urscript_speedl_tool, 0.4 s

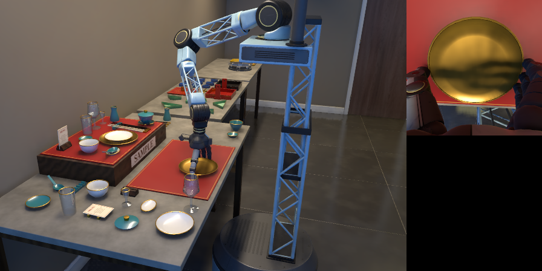R -10 800 1628, -1 100 -1, 27 1 96, 152, tips 0 -106 167, 30 105 169, 0 108 167, -30 105 169. Base. Camera 826, 1 37 93, 100 -2 0

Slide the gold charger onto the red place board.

speedl(in_tool([-0.001, 0.000, 0.005, 0.00, 0.00, 0.00]), a=5)
rq_move(0)
set_thumb([0.000, -0.005, -0.003])
set_index([0.000, 0.003, -0.001])
set_middle([0.000, 0.011, -0.009])
set_ring([0.000, 0.006, -0.003])
set_base([0.000, 0.000, 0.000])
